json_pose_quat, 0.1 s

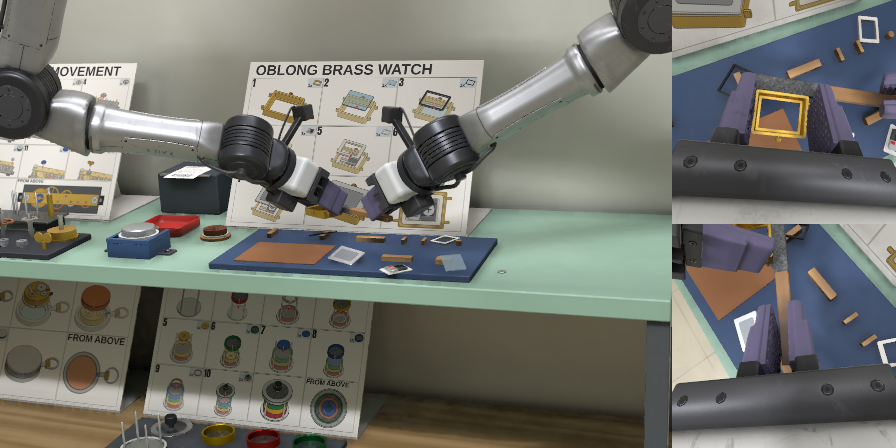R 250 -75 938, 40 71 -57, 88 -48 1, 11. L 280 18 937, 70 -41 -59, -51 -86 0, 45. Base. Camera -1285 -562 1331, 91 33 -25, 33 -94 -5
{"right": {"position": [0.250, -0.075, 0.938], "rotation": [0.231, -0.763, -0.453, -0.400], "gripper": 0.011}, "left": {"position": [0.280, 0.018, 0.937], "rotation": [0.120, 0.860, -0.234, 0.437], "gripper": 0.045}, "base": [0.000, 0.000, 0.000]}

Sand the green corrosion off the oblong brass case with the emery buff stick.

{"right": {"position": [0.237, -0.095, 0.937], "rotation": [0.234, -0.759, -0.456, -0.402], "gripper": 0.000}, "left": {"position": [0.281, 0.018, 0.936], "rotation": [0.119, 0.860, -0.233, 0.438], "gripper": 0.035}}
